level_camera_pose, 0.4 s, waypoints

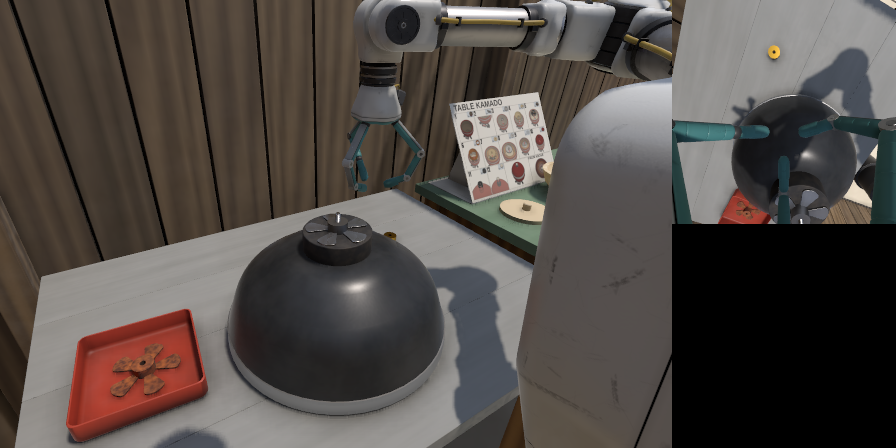R 70 301 655, 0 100 -1, 41 -1 -91, 44, tips 0 -28 167, 24 14 168, -25 14 168. Base. Camera 487, 0 49 87, 100 -1 0
R518575414500600499541499409044t500500500i500500500m500500500 B500500500

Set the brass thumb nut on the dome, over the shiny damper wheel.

R531602442500600500528500404044
